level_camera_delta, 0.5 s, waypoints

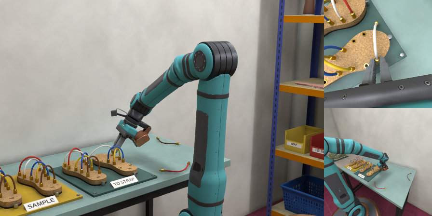R -196 566 1791, -51 85 -16, -39 -6 92, 10. Camera 627, 0 21 98, 100 -1 0

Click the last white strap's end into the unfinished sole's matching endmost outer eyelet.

R499516499500500499490
